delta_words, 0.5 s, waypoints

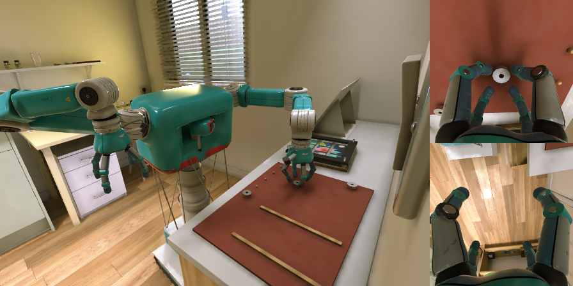R -271 279 502, 0 100 0, -10 0 -100, 120, tips 0 -67 123, 66 0 123, 0 66 123, -66 0 124. L 260 433 660, 0 100 0, -100 0 2, 41, tips 0 27 123, 27 0 123, 0 -27 123, -27 0 123. Base. Camera 472, -3 38 92, 100 8 0

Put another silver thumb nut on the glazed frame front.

R right 0 tipaway 0 open 1t500500500i500500500m500499500r500500500 L down 17 cw 1 close 31t500489499i489500499m500511499r510500499 B500500499
